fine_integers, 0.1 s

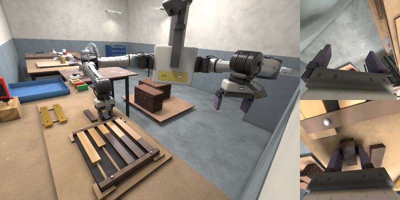R 448 -378 29, 0 0 -100, 71 -70 0, 46. L 577 203 209, 0 0 -100, 0 -100 0, 94. Base. Camera 1082 -73 436, -91 -8 -41, -11 99 5
44811,-37802,2928,28966,12139,27,4599,57734,20326,20944,31414,3,2,9400,0,0,0

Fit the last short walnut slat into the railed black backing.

44799,-37797,2927,29018,12013,27,599,57735,20335,20942,31414,5,1,9400,-3,5,-1
